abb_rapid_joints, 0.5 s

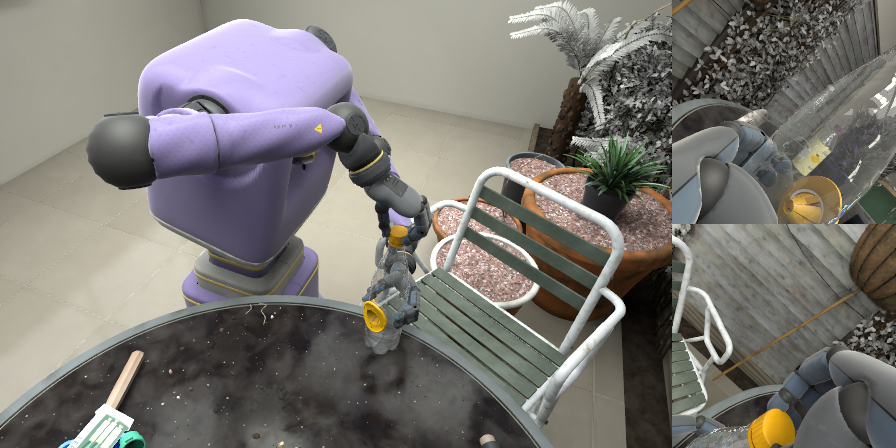R joints -24 122 48 122 84 -62 61, 515 -283 1016, -1 0 -100, 100 2 -1, 20, tips 12 21 105, 26 56 106, 7 56 106. L joints 58 -15 -71 50 143 -15 -17, 504 -288 831, -36 -93 -7, -93 36 0, 58, tips 17 -5 106, 26 -79 107, 7 -79 107. Torso joints 232. Camera 651 -874 1515, -30 72 -63, 92 40 2
T_ROB_R: MoveAbsJ [-24.1,121.7,47.6,122.2,83.5,-61.9,61.1], vmax, fine, tool0;
T_ROB_R: g_MoveTo 20.2;
T_ROB_R: Set_thumb [12.5,20.6,104.8];
T_ROB_R: Set_index [26.3,56.4,106.1];
T_ROB_R: Set_middle [7.2,56.4,106.1];
T_ROB_L: MoveAbsJ [58.0,-14.7,-70.6,49.6,142.9,-14.8,-17.3], vmax, fine, tool0;
T_ROB_L: g_MoveTo 58.3;
T_ROB_L: Set_thumb [17.4,-5.4,106.1];
T_ROB_L: Set_index [26.3,-79.2,106.6];
T_ROB_L: Set_middle [7.2,-79.3,106.6];
Set_torso [232.2];

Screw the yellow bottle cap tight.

T_ROB_R: MoveAbsJ [-23.8,122.7,47.2,122.7,82.4,-63.2,65.3], vmax, fine, tool0;
T_ROB_R: g_MoveTo 5.7;
T_ROB_R: Set_thumb [28.3,52.5,90.9];
T_ROB_R: Set_index [26.3,35.1,96.3];
T_ROB_R: Set_middle [7.2,45.0,101.3];
T_ROB_L: MoveAbsJ [57.7,-14.6,-70.4,50.0,142.7,-14.2,-17.7], vmax, fine, tool0;
T_ROB_L: g_MoveTo 43.5;
T_ROB_L: Set_thumb [16.4,-29.3,104.1];
T_ROB_L: Set_index [26.3,-59.4,104.5];
T_ROB_L: Set_middle [7.2,-69.4,106.5];
